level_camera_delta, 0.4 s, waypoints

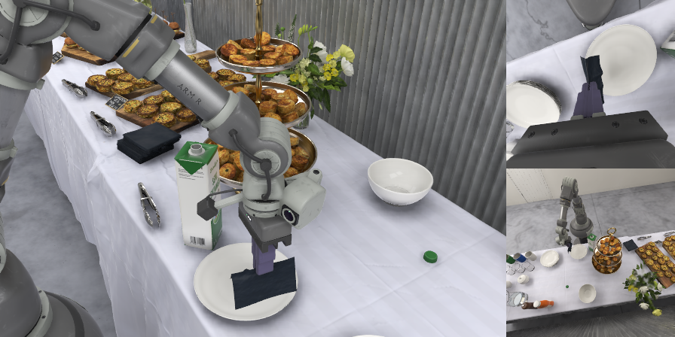R 15 567 566, -1 100 0, -40 0 92, 2. Camera 703, 0 55 83, 100 0 0

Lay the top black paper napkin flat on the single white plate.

R507515497500501499498
